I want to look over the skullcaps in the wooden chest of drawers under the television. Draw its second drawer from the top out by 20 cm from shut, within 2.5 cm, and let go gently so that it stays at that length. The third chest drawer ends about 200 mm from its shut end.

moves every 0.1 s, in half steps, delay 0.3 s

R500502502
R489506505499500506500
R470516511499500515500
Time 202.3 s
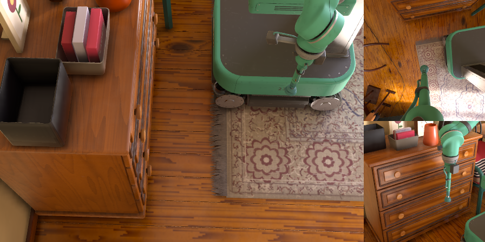C565 R571797411500600500504500600040e579673494

R451526520500500525500
R436536526502500533500
R429540529500500535500
R425544530501500537500
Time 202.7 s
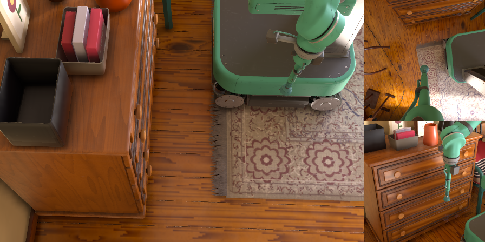C565 R565800414489599500504500600040e580673495

R423544531501500537500
R421546531501500537500
R422546533501500539500
R422546533501498539500
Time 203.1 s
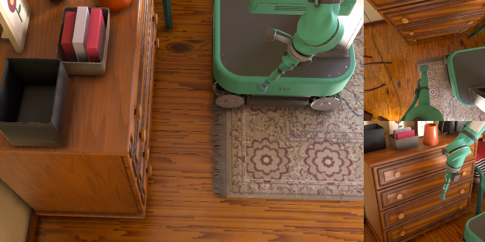C565 R549809420464593502504500600040e581676492

R422546533499498537500
R420546534499500537500
R420546534499500539500
R421546531501498539500
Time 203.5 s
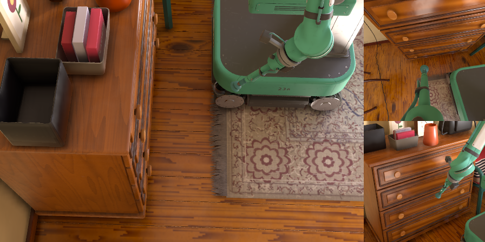C565 R531819427439579502504500600040e581684486

R423546531501498537500
R423544531499500537500
R425542528499498539500
R427540528501498539500
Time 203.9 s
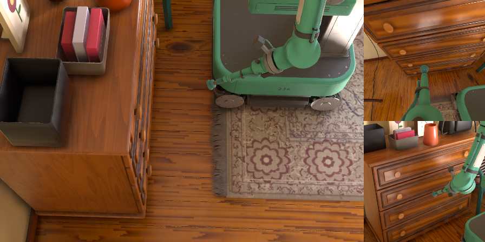C565 R514829435420560503504499600040e578699476

R428538527501498537500
R430536525499498537500
R432534525499498537500
R432532525500498535500
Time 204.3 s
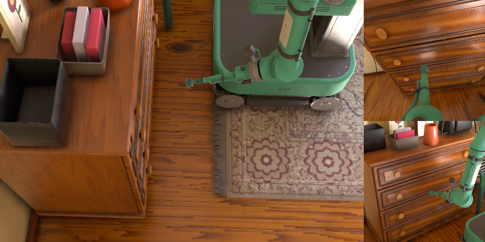C565 R497838441406535504504499600040e573720466

R433528522501498529500
R437526519499498523500
R444520514500498518500
R449514510501500512500
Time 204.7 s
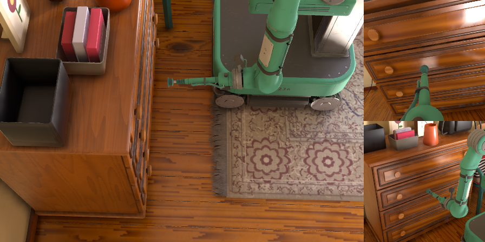C565 R482845446401510503503500600040e563743462

R454506507499500506500
R458502504
R463502501500498500500
R467502502
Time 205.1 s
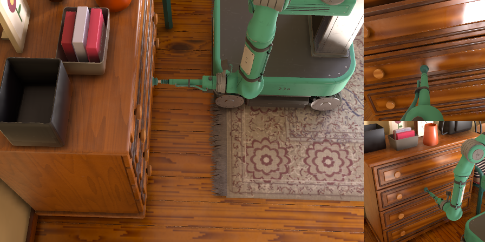C565 R471848448400500504504500600040e554754463

R476502502
R482502502
R488502501e494498510
Re500498510
